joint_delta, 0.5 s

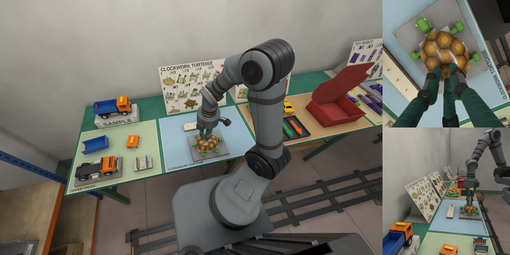R joints 56 -80 20 130 -8 34 -86, 401 -18 98, 0 0 -100, -98 -20 0, 19. Torso joints 744. Base. Head -13 54. Camera 11 152 768, 57 -14 -81, -23 -97 0

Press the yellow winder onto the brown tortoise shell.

R499501498500499502499515 B500500500
